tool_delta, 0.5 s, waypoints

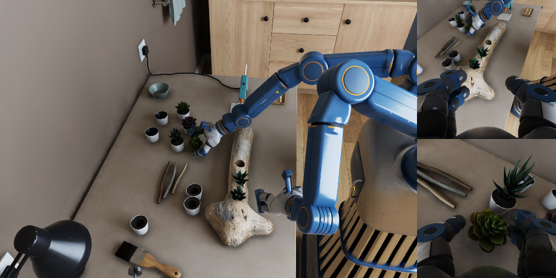R -97 977 990, -84 54 -8, -20 -18 96, 64, tips 0 -43 116, 15 43 118, -15 43 118. L 153 806 597, -27 60 75, 95 3 31, 56, tips 0 40 116, 16 -38 117, -15 -39 117. Camera 1027, -3 69 72, 100 5 0

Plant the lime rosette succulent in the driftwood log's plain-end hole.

R500500500500500500483t500508499i500493499m500491499 L500500500500500500501t500501500i499500500m500500500
